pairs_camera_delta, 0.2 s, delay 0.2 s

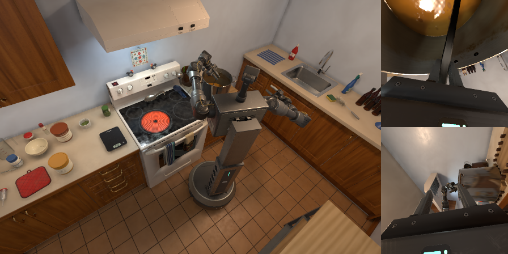R 753 -368 1825, -75 -65 5, -29 40 87, 60. L 258 -469 1814, 63 61 48, 58 -78 23, 21. Base. Camera 2302, 7 -63 -78

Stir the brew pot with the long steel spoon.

R: position x=-1 y=+0 z=-2 rotation rx=+0.1 ry=+0.1 rz=-0.1 | L: position x=-56 y=+7 z=-27 rotation rx=-3.2 ry=-12.6 rz=+4.0 grip=-21 | base forward=+0 left=+0 turn_left=+0.0
